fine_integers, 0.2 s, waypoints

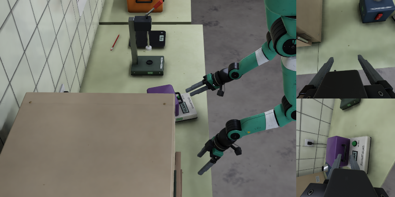R 278 -208 121, 82 -3 -57, -57 -17 -81, 27. L 238 199 94, 48 0 -88, 0 -100 0, 80. Base. Camera 322 1223 1442, 8 -72 -69, -100 -7 -5
27756,-20760,12147,-17987,15392,-9625,2700,23795,19944,9396,30425,-7,7790,8000,0,0,0

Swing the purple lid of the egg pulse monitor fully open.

29011,-20413,11350,-18006,15338,-9484,2700,23791,19942,9401,30429,-13,7789,8000,-27,0,0
